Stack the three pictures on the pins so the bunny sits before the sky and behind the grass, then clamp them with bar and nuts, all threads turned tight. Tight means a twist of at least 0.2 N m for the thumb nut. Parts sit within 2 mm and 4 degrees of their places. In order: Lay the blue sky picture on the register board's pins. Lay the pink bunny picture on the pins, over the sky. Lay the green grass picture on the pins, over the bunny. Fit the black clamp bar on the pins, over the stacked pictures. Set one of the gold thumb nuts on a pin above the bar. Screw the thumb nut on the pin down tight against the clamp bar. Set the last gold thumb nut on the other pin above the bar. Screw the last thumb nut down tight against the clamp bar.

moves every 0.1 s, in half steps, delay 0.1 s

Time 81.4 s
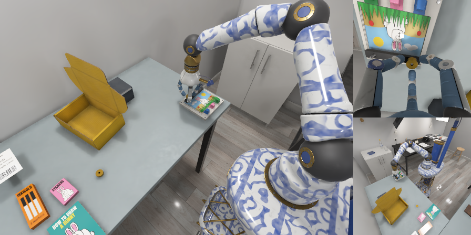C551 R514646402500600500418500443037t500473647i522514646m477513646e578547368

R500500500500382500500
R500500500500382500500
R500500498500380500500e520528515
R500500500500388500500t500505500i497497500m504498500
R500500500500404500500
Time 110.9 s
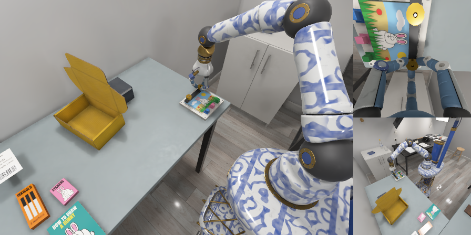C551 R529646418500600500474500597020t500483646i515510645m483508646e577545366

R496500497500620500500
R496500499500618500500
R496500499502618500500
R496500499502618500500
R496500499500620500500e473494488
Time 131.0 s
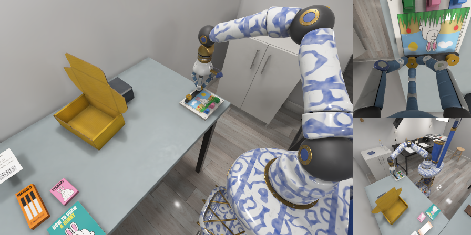C551 R529646419500600500401500486020t500482647i516510647m485509646e586551371

R498500498498618500500
R498500498500618498500e476482486
R498498498500618498500
R498500498500620500500
R498500498500620500500
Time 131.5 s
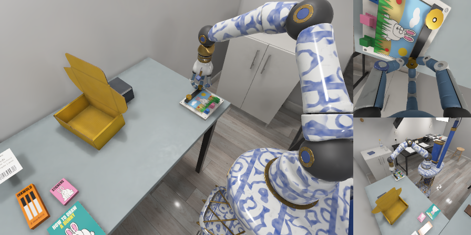C551 R529646419500600500443500582020t500482647i515510647m485509646e579546367

R498498498500618500500t500516492i484488490m517490489e476486486
R496500497500618500500
R496500497500618500500
R496500497500618500500
R496498497500618498500e472492486
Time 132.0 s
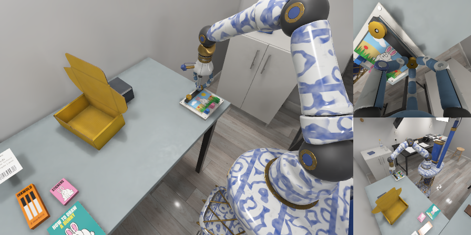C551 R529646419499600500548500588020t500482647i516510647m485509646e572542363

R496498499500618498500
R498500500500620500500t500515493m516488490
R498500500500618500500
R498498500500614498500t500511495i487490493m512491493
R498498500500602498500t500504498i495497498m504497498e475496488
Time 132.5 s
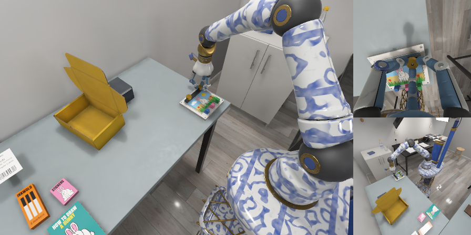C551 R529646418499600500600501496020t500482646i516510647m485509646e564540359

R498500500500584500500t500499500i500501500m500501500
R500500500500548500500i500501500m499500500
Rt500498500i501501500m498500500
R500500500500502500500t500498500i502501500m498500500
Rt500494500i505502499m495502500
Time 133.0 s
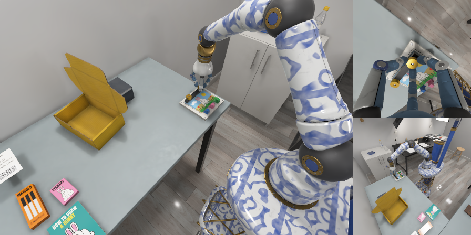C551 R528646418500600500580500440024t500480647i518511648m484511647e560540357

Rt500494500i505502499m493503500
Rm495502500
hold
R500500500500494500500
R500500500500468500500
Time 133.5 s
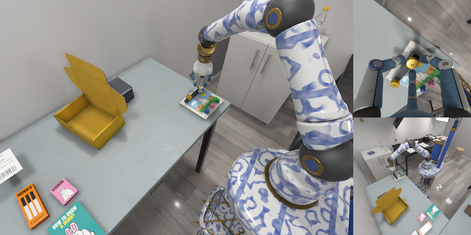C551 R528646418500600500580501440036t500474647i523513647m478514647e560540357

R500500500500436500500
R500500500500406500500
R500500500500390500500e530504515
R500498500500382500500
R502498500500382500500
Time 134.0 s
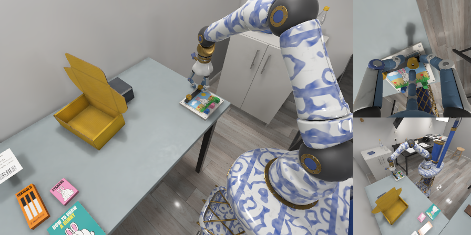C551 R528646418500600500600500501037t500474647i523514647m477514647e564540359

R500500498500382500500
R500502498498382502500e534510517
R500500500498382502500
R500500502500380502500
R500500500500382500500e532514517
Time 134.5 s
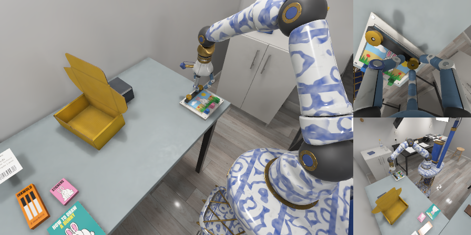C551 R528646418500600500544500590037t500474647i523513647m477514647e572542363

R500500500500382500500
R502500502500382502500
R500500500500382502500
R500500500500382500500e530520515
R500500500500382500500
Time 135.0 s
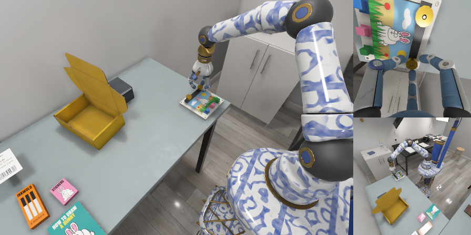C551 R528646418500600500440500580037t500474647i523513647m477514647e580546367

R500500500500382500500
R500500500500380500500
R500500500500382500500e526526514
R500500500500382500500
R500500500500382502500
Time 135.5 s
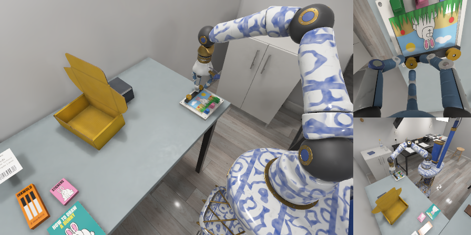C551 R528646418500600500402500482037t500474647i523513647m477514647e587552371

R500500500500382502500
R500502500500382500500e518526513
R500500500500382500500
R500500500500382500500
R500500500500384500500t500503500i497499500m502498500e517526509
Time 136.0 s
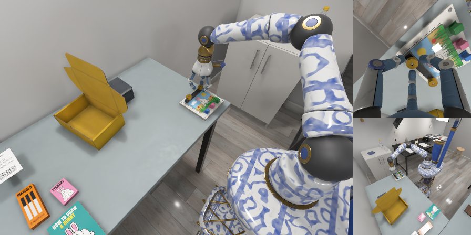C551 R528646418500600500473500404037t500474647i523513647m477514647e592558374

R500500500500398500500t500505500i496497500m504497500
R500500500500418500500t500505500i496497500
R500500498500452500500t500505500i496497500m504497500
Rt500505500i495498500m504498500
R500500500t500505500i495498500m504498500
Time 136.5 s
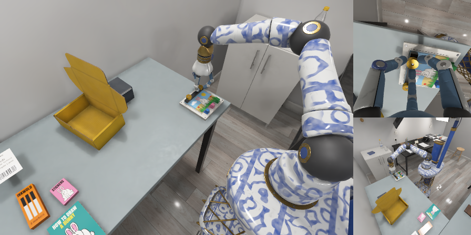C551 R528646418501600500551499414027t500479647i519511647m481511647e594563376

Rt500500499i499500500m505498500
R500500500500504500500t500499499m505497500
R500500500500530500500t500507497i492495496m505497497
R500500500500560500500t500515494i483490491m513492492e496492497
R500500500500586500500t500518493i479489489m517489489
